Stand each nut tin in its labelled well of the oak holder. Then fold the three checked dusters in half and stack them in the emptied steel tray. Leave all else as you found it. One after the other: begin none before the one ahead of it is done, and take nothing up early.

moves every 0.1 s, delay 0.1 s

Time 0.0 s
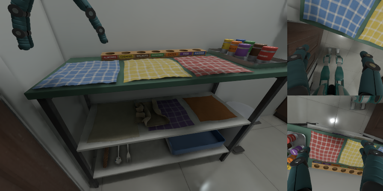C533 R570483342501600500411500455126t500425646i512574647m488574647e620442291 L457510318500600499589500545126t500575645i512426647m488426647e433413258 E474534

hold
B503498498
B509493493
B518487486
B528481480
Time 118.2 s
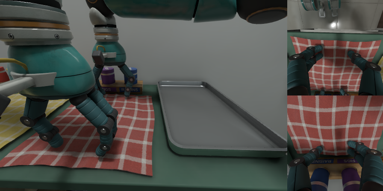C527 R477537329499600499400499498063t500459645i512540646m488540646e546481301 L474537282500600500400500504064t500541645i512460646m488460646e407444287 E497527

R500501500500501500500 L500501500
hold
hold
hold
R500502500 L500501500
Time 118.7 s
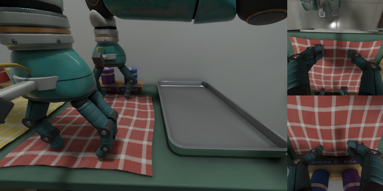C527 R477537329499600499400499499063t500459645i512540646m488540646e546481301 L474537282500600500400500504064t500541645i512460646m488460646e407444287 E497527

R500503500 L500502500
R500504500 L500503500
R500504500 L500503500
R500504500
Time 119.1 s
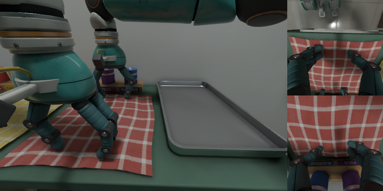C527 R476539329499600499400499499063t500459645i512540646m488540646e546482301 L474538282500600500400500504064t500541645i512460646m488460646e407445287 E497527

R500503500 L500502500
R500503500 L500503500
R500503500 L500503500
R501504500 L500503500
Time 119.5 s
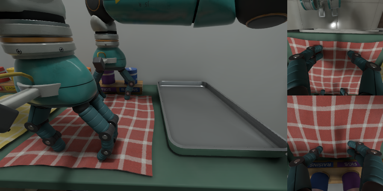C527 R476539329499600500400499499063t500459645i512540646m488539646e546482301 L474539282500600500400500504064t500541645i512460646m488460646e408446287 E497527

hold
Ri500501501m500501501 L500501500
hold
hold
L500502500
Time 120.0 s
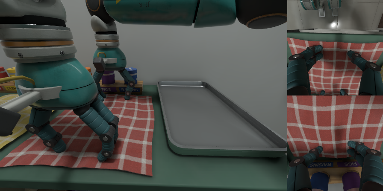C527 R476539329499600500400499499063t500459645i512540647m488540646e546482301 L474540282501600500400501504064t500541645i512460646m488460646e408446287 E497527

R500504500500500499500t500499501
L500503500i500499501
hold
L499502500
Rm500502501
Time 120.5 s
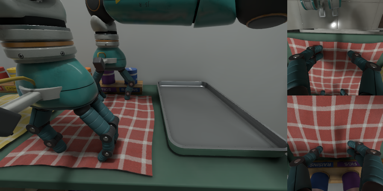C527 R476539329499600500400499499063t500459646i512539647m488539647e546482301 L474540282501600500400501504064t500541645i512461646m488461646e407446287 E497527

hold
Rt500499500
Ri500502500 Li500498501
Rt500505500i500495500m500495500 Lt500495500i500505500m500505500
hold
R501503500 Lt500495500m500505500
Rt500500499i500495500 Lt500495500m500505500
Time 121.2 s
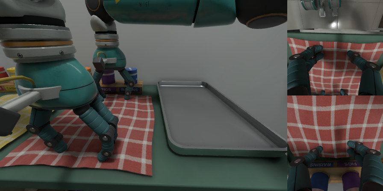C527 R476539329499600500400499499061t500460646i512538647m488539647e546482301 L474540282501600500400501504059t500538646i512461646m488464646e407446287 E497527

Ri500495500m500495500 Lt500495500m500505500
Rt500499500i500495500m500499500 Lt500495500i500500501m500505500
Ri500495500 Lt500495500m500505500
R501504500i500495500 Lt500495500m500505500
Lt500495500m500505500
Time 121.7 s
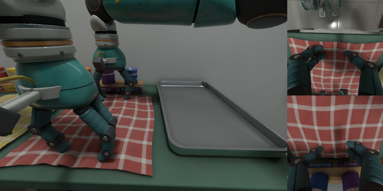C527 R476539329499600500400499499060t500460646i512536647m488538647e546482301 L474540282501600500400501504053t500534646i512461647m488468647e407446287 E497527

Lt500494500m500505500
Ri500494500m500501500 L500503500m500505500
Lt500494500m500505500
R502503500i500499500 Lt500494500m500505500
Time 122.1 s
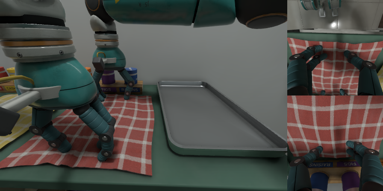C527 R476539329499600500400499499060t500459646i512536647m488538647e546482301 L474540282501600500400501504047t500530646i512460647m488473647e407446287 E497527

Rt500512498i500491498m500491499 Lt500493500m500505500
R502504500t500524495i500482496m500482497 L500502500t500493499m500506500
Rt500532490i500474493m500474494 Lt500492499
Rt500527491i500477494m500473494 Lt500493499m500507499
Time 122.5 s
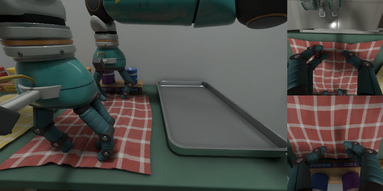C527 R476540329499600500400499499026t500480641i512520643m488526645e546482301 L475539282501600500400501504039t500524646i512461647m488475647e408446287 E497527

R501502501t500519493i500481495m500477494 Lt500494499m500502499
Rt500512497i500486497m500484496 Lt500495500i500499500
R500500500t500489510i500507507m500506506 L500500500500500500500t500495500
Rt500488510i500508507m500507507 Lt500496500
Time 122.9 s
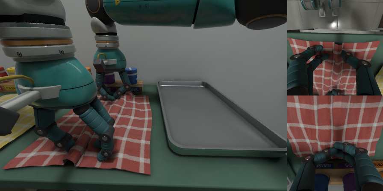C527 R477540329500600500400500499000t500495638i512506642m488507641e546482301 L474539282501600500400501504032t500518645i512461647m488477646e407446287 E497527

Rt500491507i500505505m500505505 Lt500495500
Rt500499503i500500503m500500503 Lt500495500
Rt500502502i500498502m500498502 Lt500495500
Ri500497501m500497501 Lt500495500
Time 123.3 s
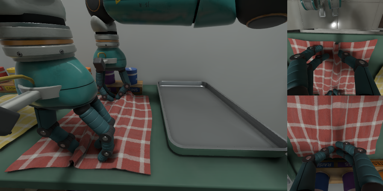C527 R477539329500600500400500499002t500489645i512508647m488509647e546482301 L475539282501600500400501504025t500511645i512461647m488477646e407446287 E497527

Rt500504500i500495500m500496500 Lt500495500
Rt500505500i500494500m500495500 Lt500495500
Rt500501500m500494500 Lt500495500
Ri500499500m500495500 Lt500495500
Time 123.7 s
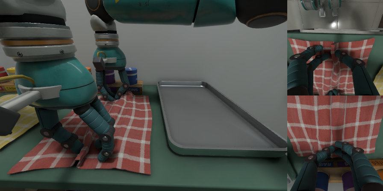C527 R476539329499600500400499499000t500491646i512506648m488505647e546482301 L475539282501600500400501504020t500506646i512461647m488477646e408446287 E497527

Rt500506497i500494497m500496498 Lt500495500
Rt500518491i500486493m500489494 Lt500490495i500510499m500509498
Rt500527485i500479489m500483490 Lt500481488i500519496m500518494
Rt500527483i500480489m500482489 Lt500475482i500526494m500524491
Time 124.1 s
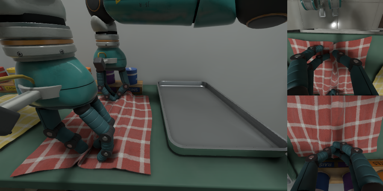C527 R477540329500600500400500499000t500497644i512500645m488500645e546482301 L475539282501600500400501504003t500496642i512469646m488483645e408446287 E497527

Rt500524484 Lt500480486i500520495m500520492
Rt500522485 Lt500481487m500521492
Lm500522492
Li500510497
hold
R500500500t500519487i500485491m500486491 Lm500523491
R501496499t500501497i500503499m500503499 Li500511497
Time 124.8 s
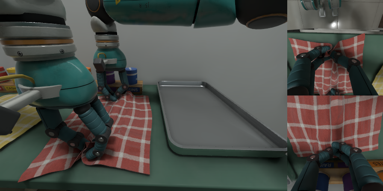C527 R477540329500600500400500499000t500499643i512500645m488499644e546482301 L475539282501600500400501504000t500493641i512480644m488483645e408446287 E497527

R503493500500499500500t500479503i500525503m500524503 L500501500
R503492500t500466503i500538502m500538502
R503495500
Rt500477501i500521500m500522500
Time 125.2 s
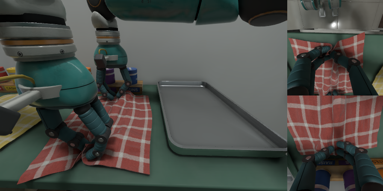C527 R478537329500600500400500498043t500471646i512531647m488530647e547481301 L475539282501600500400501504000t500493641i512480644m488484646e408446287 E497527

R501500500t500488500
hold
hold
hold
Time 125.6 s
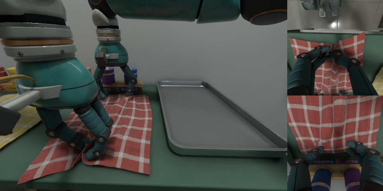C527 R478537329500600500400500498063t500459646i512539647m488540647e548481302 L475539282501600500400501504000t500493641i512480644m488484646e408446287 E497527

hold
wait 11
R501502499
R503504497501501501500
R504506496501501502500
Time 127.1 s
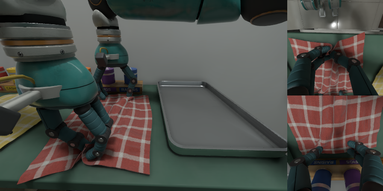C527 R479538328499600500400499499063t500459646i512539647m488540647e549482302 L475539282501600500400501504000t500493641i512480644m488484646e408446287 E497527

R503508497
R501508498
R500508499
R500507499t500499500
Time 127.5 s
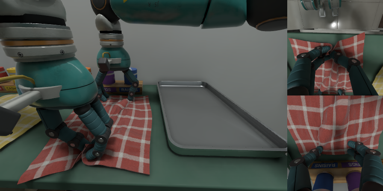C527 R479539328499600501400499498063t500459645i512539647m488540647e550483301 L475539282501600500400501504000t500493641i512480644m488484646e408446287 E497527

R500505499
hold
R500504499
R500503499i500501500
hold
Ri500501499
Rt500499501i500501500
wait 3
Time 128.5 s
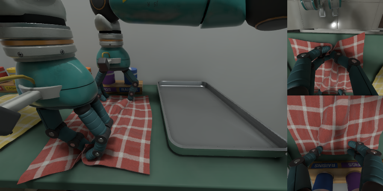C527 R479539328499600501400499498064t500459646i512541647m488540647e550483302 L475539282501600500400501504000t500493641i512480644m488484646e408446287 E497527

R500504499499500499500i500499500
hold
R500503499
hold
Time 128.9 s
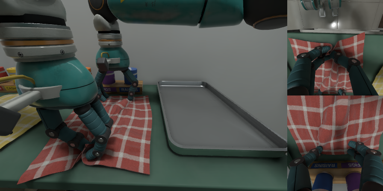C527 R479539328500600501400500498064t500459646i512540647m488540647e549482301 L475539282501600500400501504000t500493641i512480644m488484646e408446287 E497527

Rt500499500
hold
Rm500501500
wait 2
R501504499500500500500
R501504499500500499500
R500504499499500498500
R500505499i500499500
